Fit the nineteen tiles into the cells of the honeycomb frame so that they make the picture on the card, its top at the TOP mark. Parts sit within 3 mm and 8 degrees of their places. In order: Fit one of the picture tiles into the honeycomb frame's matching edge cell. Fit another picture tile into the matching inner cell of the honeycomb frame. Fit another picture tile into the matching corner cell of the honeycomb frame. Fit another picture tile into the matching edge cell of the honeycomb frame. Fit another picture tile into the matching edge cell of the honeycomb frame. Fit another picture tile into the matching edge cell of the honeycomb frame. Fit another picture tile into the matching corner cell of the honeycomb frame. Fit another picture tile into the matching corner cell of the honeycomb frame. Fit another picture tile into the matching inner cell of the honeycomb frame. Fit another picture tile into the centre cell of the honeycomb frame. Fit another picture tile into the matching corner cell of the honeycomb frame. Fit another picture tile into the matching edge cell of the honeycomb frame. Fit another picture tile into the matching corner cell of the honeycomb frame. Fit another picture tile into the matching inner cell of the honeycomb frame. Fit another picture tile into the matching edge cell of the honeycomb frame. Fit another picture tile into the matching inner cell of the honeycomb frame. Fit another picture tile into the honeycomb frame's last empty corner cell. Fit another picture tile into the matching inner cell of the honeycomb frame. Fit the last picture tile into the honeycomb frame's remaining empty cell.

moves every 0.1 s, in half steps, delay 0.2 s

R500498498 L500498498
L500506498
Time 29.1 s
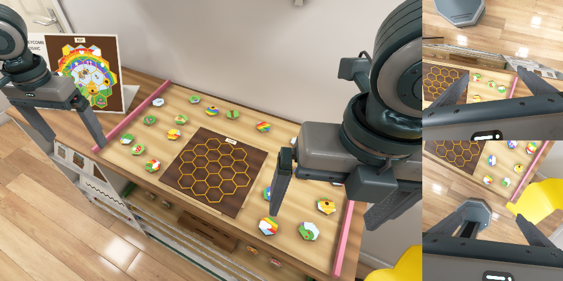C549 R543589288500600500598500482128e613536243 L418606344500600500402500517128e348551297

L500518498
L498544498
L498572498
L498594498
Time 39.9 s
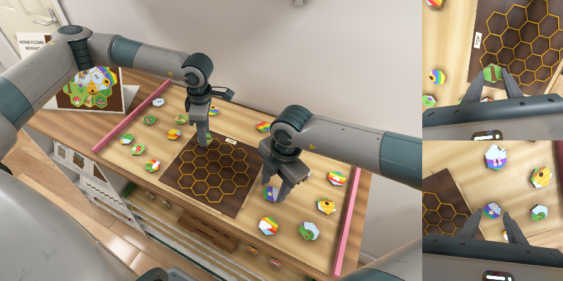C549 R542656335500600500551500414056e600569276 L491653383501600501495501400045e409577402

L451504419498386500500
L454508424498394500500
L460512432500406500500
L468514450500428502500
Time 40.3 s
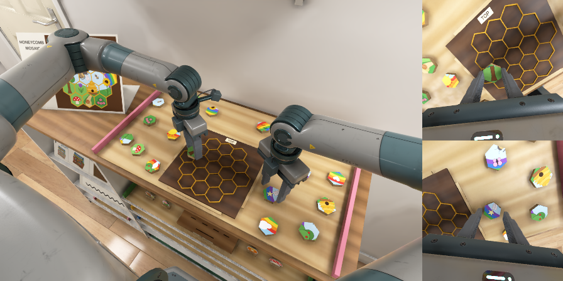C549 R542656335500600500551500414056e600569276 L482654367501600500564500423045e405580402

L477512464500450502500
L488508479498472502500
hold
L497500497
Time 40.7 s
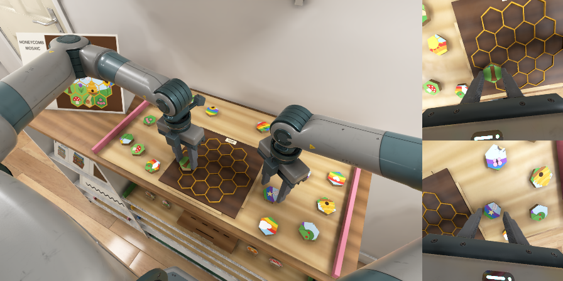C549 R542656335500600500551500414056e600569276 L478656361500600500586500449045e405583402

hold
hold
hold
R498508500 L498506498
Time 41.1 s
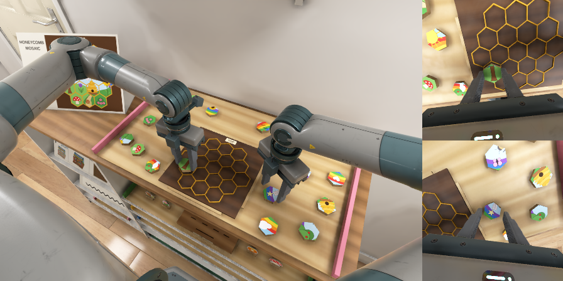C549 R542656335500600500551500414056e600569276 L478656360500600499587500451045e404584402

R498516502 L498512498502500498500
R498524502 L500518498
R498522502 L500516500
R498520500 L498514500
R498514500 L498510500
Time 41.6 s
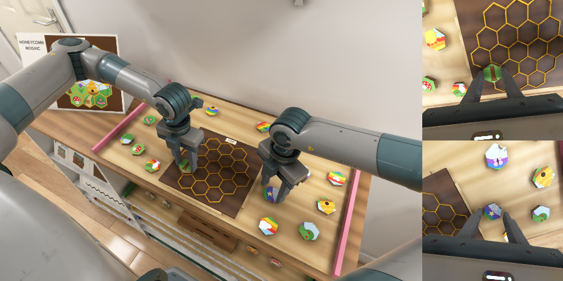C549 R542659336500600500551500414056e599571277 L478659360500600500587500451045e405586402

R498508498 L498506498
hold
hold
hold
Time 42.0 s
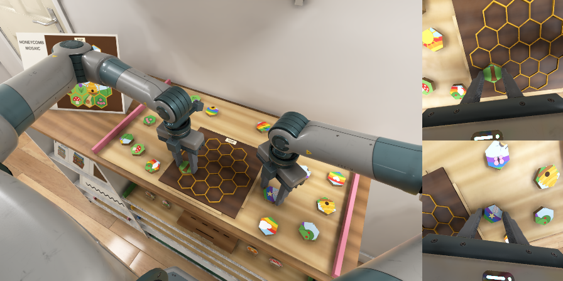C549 R542662336500600500551500414056e599572277 L478660360500600500587500451045e405587402

hold
hold
R498500500500500500479 L498500498500500500511
hold
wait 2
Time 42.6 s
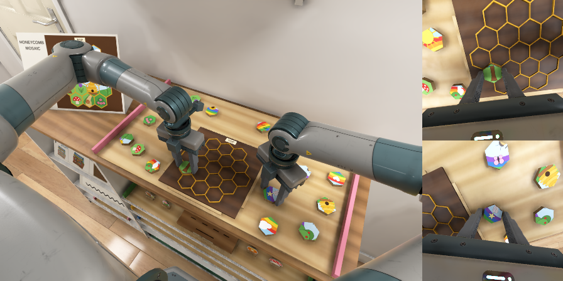C549 R542662336500600500551500414054e599572277 L478661360500600500587500451056e405587402

R498490500500502500500 L498492500
R496476501 L496480501500502500500
R486464509500512500500 L487468505500510500500
R470456522500528500500 L469462511500522500500
R447458543500554500500 L443466524500540500500e435466508
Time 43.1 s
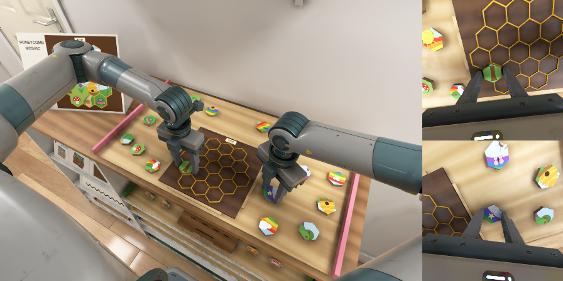C549 R542660336500600500550500413045e599571277 L478659360500600500587500451056e404585402

R421468566500578500500 L418474537500558500500e402466507
R403480585500598500500 L397484548500574500500e377468501
R391490594500610500500 L384492552500582500500e358476492
R386496597502616500500 L379498555500588500500e350482482
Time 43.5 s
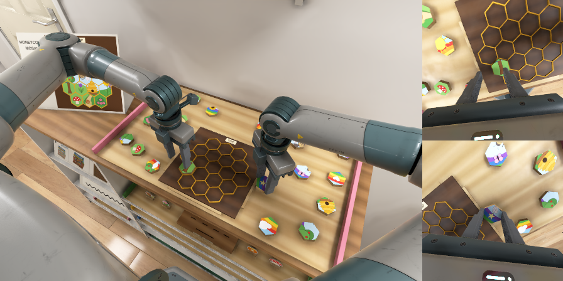C549 R533654344500600500518500402045e593569291 L468654365500600501572500431056e390579403

R384500597502620500500 L377502554500590500500e350480472
R389506592502616500500 L384506552500586502500e362488467
R399510586502606500500 L395510548502580502500e377490464
R417512569502586500500 L415514538502564502500
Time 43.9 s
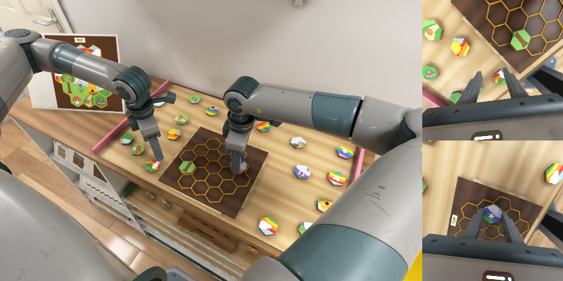C549 R514653361500600499452499412045e577571311 L448654374501600500529500404056e364576399

R441512550502562498500 L439514527502548500500
R467508529502538498500 L464510514500528500500
R487504511502520500500 L483504504500514500500
hold
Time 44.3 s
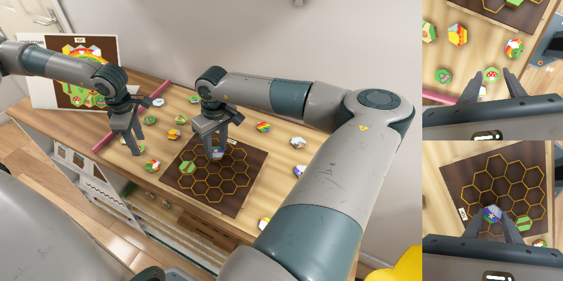C549 R500656372500600499417500444045e566574322 L434656381501600500493500400056e350576394

hold
R500498498502500500500
hold
hold
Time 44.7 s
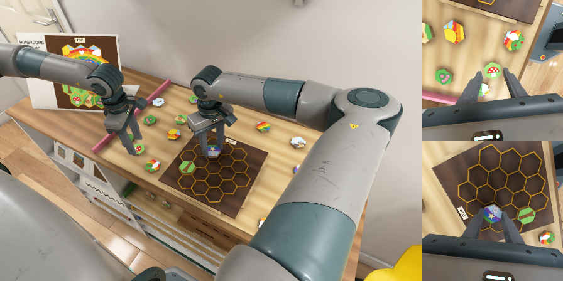C549 R499656373500600500414500449045e566574322 L433657382501600500489500401056e349576393

hold
hold
R503498497 L503498497
R505500495 L505498497
L505498497
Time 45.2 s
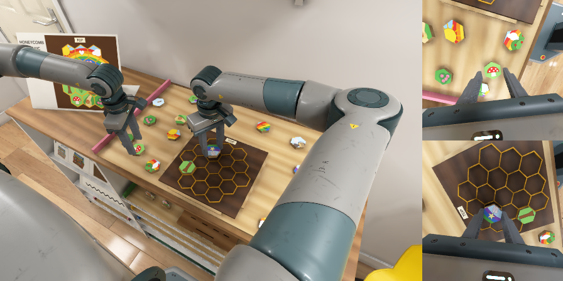C549 R499656374500600500414500449045e566574322 L432657382501600500489500401056e349576393

hold
R501498496 L503498497
hold
hold
R501504496 L501506496
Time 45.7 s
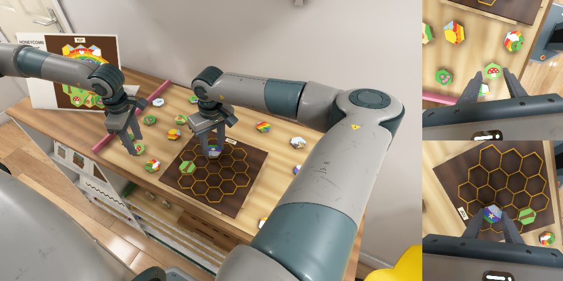C549 R500656373500600500414500449045e566574322 L433657382501600500489500401056e350576393

R501512496 L501514496
R501518496 L498520498500502502500
R500518498 L500520498
R500514498 L500516498
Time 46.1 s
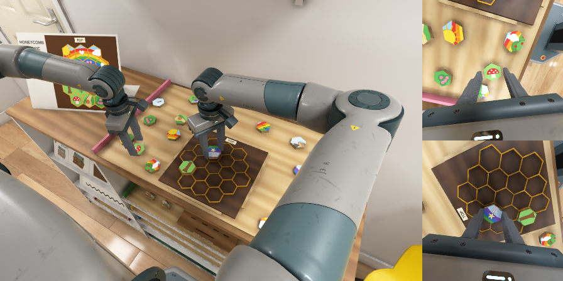C549 R500657373500600500414500449045e566575322 L433658381501600500489500401056e350577393

R498510498500500500500 L501512496
hold
hold
R500500498 L500500498
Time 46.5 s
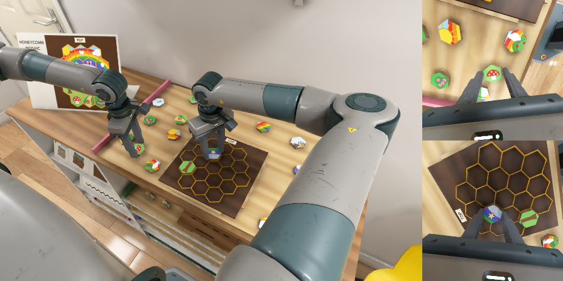C549 R499660373500600500414500449045e566577322 L433662381500600500488500401056e351578394

hold
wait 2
R501498496500500500511 L500498498500500500479
hold
hold
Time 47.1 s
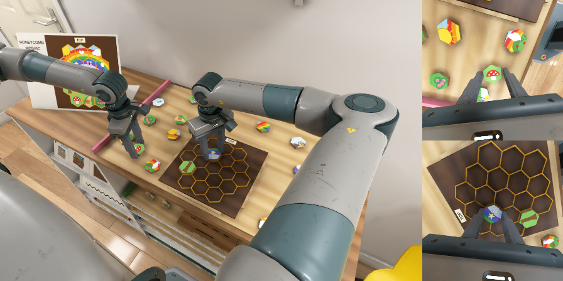C549 R499660373500600500414500449050e566577322 L433662381500600500488500401056e351579394

R500498498
R502492498 L501490496502498500500
R504480499 L503476497
R513470507500498500500 L513464489500490500500
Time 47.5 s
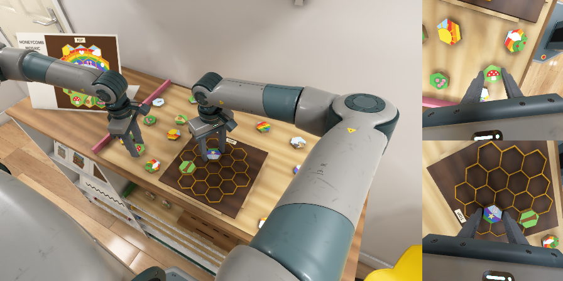C549 R499660373500600500414500449056e566577322 L433662381500600500488500401045e351579394

R531464517500496500500 L530458476500478500500
R556466535500494500500 L555462457500460500500e566490527
R585474552500492500500 L582470438500442500500e607496536
R604484567500490500500 L604480423500426500500e634506541
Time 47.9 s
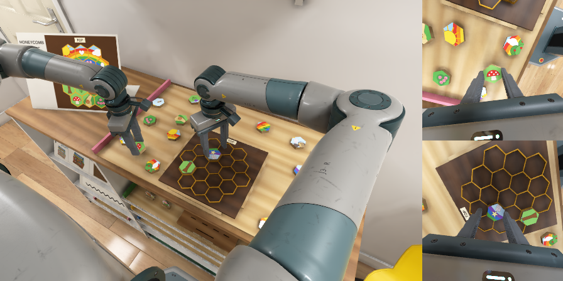C549 R504655376500600500415500448056e567574321 L437656378500600500500500400045e355577396

R618490576500490500500 L616488413500418500500e658518536
R622496579502490500500 L619496410500412500500e668524526
R624500579502490498500 L621502409500410498500e669528516
R619506574502490498500 L614506411500414498500e664532502
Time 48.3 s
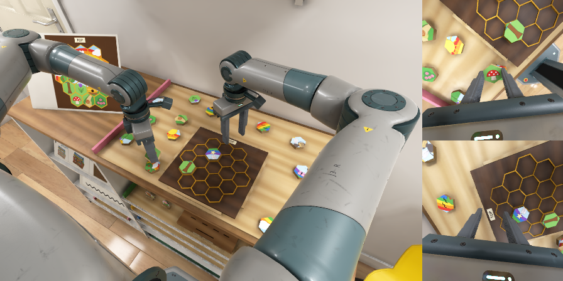C549 R522653389499600499418499443056e569573319 L456653365500600501544501410045e380578402

R609510570502490498500 L607510418498420498500e647532492
R588514557502492498500 L587512434498434498500e616532487
R563514541502494498500 L562512451498452498500
R538510523 L538508470500472498500
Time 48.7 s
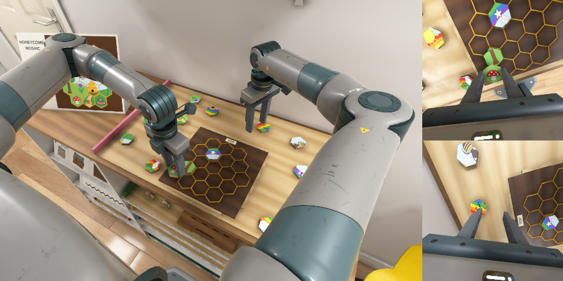C549 R541655401499600499421499438056e567575321 L474655352500600500580500440045e407583402

L516504483500486500500
R505500503500498498500
hold
hold
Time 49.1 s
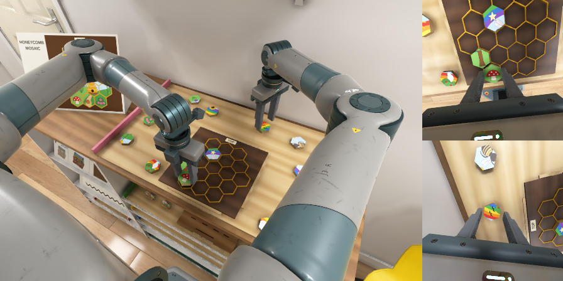C549 R546656404499600500422499437056e566576322 L479656348500600500587500451045e413586401

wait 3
R497498497
L496498499
hold
hold
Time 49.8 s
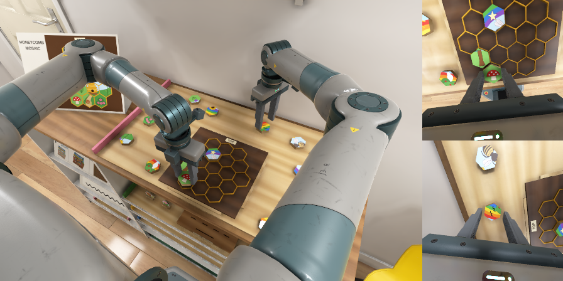C549 R546656404500600500423500437056e565576322 L479656348500600500587500451045e413586401

hold
R498496498
hold
R498498498 L500500498
R498506498 L500506498
R498516498 L498512498
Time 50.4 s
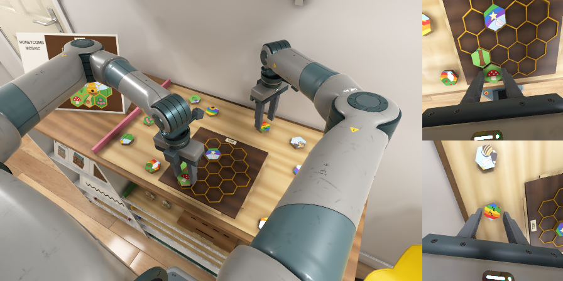C549 R546656404500600500423500437056e565576322 L479656348500600500587500451045e413586401

R498522498 L498516498
R498522500 L500516498
R498518498 L500514498
R498514498 L500512498
